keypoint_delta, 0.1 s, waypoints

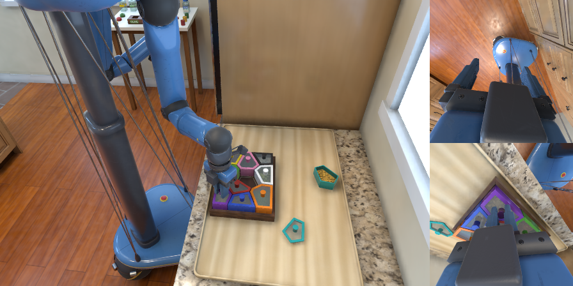R -22 804 657, 0 100 1, -73 -1 69, 16. L -264 795 1390, 0 100 0, 61 0 -79, 94. Base. Camera 882, -4 67 74, 100 5 0

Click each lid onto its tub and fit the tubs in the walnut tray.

R500501501503499495497500501 L500500500501500500500500500 B500500500
